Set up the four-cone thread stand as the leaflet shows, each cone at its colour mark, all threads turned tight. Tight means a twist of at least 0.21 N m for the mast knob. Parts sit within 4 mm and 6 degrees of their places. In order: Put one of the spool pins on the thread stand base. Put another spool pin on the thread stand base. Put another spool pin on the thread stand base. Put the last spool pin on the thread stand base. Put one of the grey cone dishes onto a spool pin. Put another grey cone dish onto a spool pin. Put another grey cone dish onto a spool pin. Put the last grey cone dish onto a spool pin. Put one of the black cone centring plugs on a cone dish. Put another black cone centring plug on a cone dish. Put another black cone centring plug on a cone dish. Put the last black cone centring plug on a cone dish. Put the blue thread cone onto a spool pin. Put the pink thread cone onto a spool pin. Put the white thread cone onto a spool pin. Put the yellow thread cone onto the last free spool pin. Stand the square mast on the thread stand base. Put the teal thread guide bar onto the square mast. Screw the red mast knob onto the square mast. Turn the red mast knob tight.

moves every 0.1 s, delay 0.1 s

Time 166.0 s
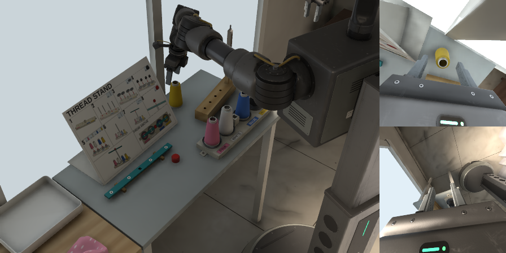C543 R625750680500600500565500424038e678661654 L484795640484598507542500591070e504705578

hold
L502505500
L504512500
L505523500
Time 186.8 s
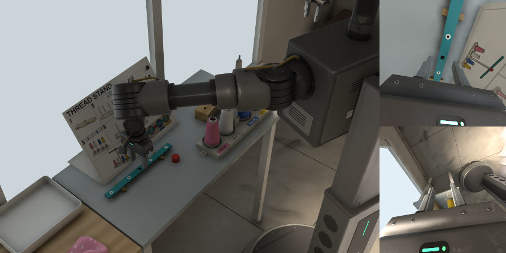C543 R625750679500600500565500424038e678661654 L456817543500600500423500564048e463705497

L500523500
L500519500
L500512500
L501507500
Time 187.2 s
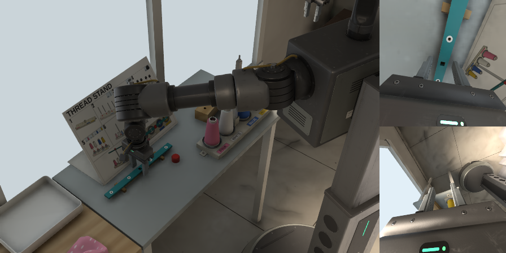C543 R624750680500600500565500424038e678661654 L456826543500600500423500564048e463710500

Le501506497
hold
hold
L499500500500500500468
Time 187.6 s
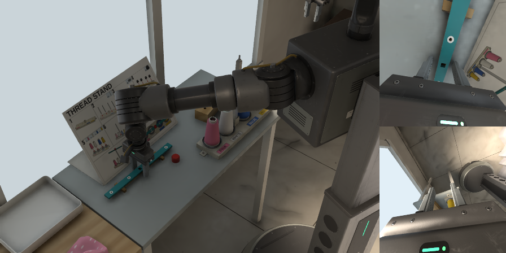C543 R625750679500600500565500424038e678661654 L457827543500600500423500564048e464713500

hold
hold
hold
hold
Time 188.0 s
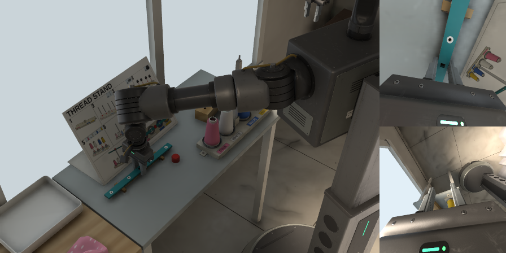C543 R625750680500600500565500424038e678661654 L457827543500600500423500564025e464713500

hold
L500498500
L500493500
L501484500500500500490
L504469502
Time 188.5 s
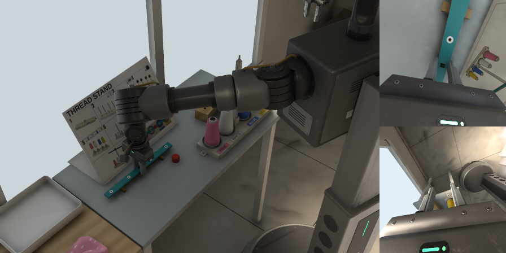C543 R624750680500600500565500424038e678661654 L457825543500600500423500564024e464712500

L507456505
L515449512e497473494
L522450517
L530455523
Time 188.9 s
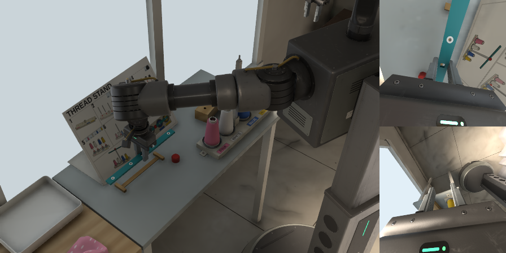C543 R625750679500600500565500424038e678661654 L461808546500600501423500564023e463704495

L535460527
L539464530
L540465531
L540465531
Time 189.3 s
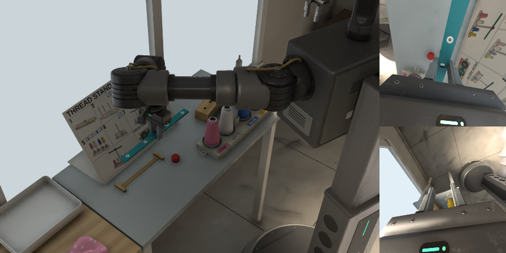C543 R625750679500600500565500424038e678661654 L474793556500600500423500564023e462697501

L540465531e505475540
L541465531e507469542
L540465531e512464545
L540466530e516465545
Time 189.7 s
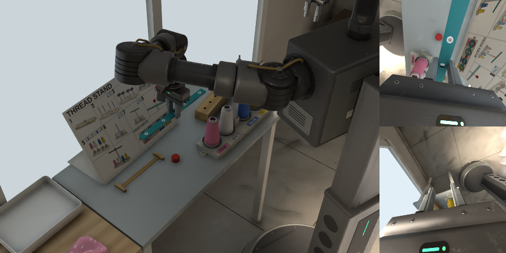C543 R624750679500600500565500424038e678661654 L490779568500600500423500564023e464688516

L539466530e518468542
L540466530e521466540
L540466530e525464539
L539465530e527465536
